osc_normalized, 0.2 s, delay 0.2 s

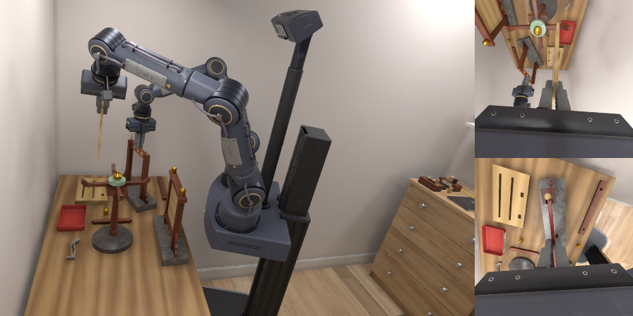R 507 -156 247, 1 1 -100, -75 -66 -1, 5. L 525 210 502, 21 -46 -86, 93 36 4, 5. Base. Camera 169 1124 817, -6 -92 -39, -98 -2 20

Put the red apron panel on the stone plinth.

[0.000, -0.002, -0.129, 0.011, -0.006, 0.000, 0.88, 0.000, 0.000, 0.000, 0.000, 0.000, 0.000, 1.00, 0.000, 0.000, 0.000]
